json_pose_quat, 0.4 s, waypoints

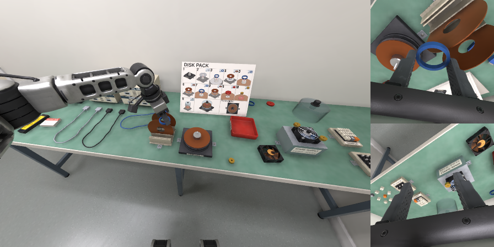R 234 -513 304, 26 -14 -96, 48 88 0, 64. L 515 89 161, 11 -21 -97, 88 48 0, 49. Base. Head 0 46. Camera 121 0 531, 70 0 -72, 0 -100 0
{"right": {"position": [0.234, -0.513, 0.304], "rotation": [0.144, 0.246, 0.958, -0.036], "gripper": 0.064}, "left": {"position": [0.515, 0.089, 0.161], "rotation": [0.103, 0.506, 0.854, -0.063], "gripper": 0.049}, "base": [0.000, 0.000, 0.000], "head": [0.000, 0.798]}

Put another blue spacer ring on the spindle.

{"left": {"position": [0.505, -0.050, 0.146], "rotation": [0.101, 0.555, 0.823, -0.069], "gripper": 0.039}}
